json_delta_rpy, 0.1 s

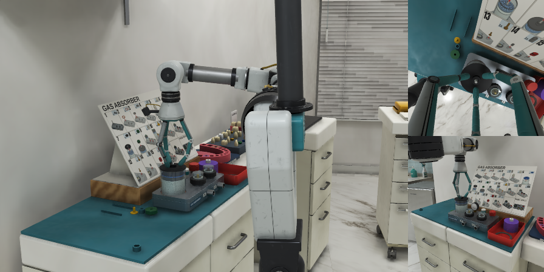R 389 -532 157, 0 0 -100, -38 -92 0, 36, tips 0 -24 199, 21 12 199, -21 12 199. Base. Camera -52 1101 665, 19 -95 -24, -98 -20 -1

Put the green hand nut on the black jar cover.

{"arm": {"position": {"x": 1.7, "y": 4.5, "z": 12.4}, "grip": 0.07, "thumb": {"thumb_x": 0.0, "thumb_y": 4.4, "thumb_z": -1.0}, "index": {"index_x": -6.2, "index_y": -3.1, "index_z": -2.0}, "middle": {"middle_x": 6.2, "middle_y": -3.1, "middle_z": -2.0}}}
